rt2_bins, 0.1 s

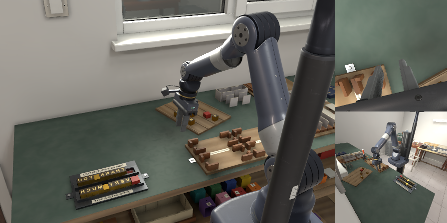R 523 109 85, -1 16 -99, 100 5 0, 31. Base. Camera -387 526 728, 80 -32 -50, -36 -93 1

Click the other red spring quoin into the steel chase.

0 141 110 128 123 128 129 184 128 128 128
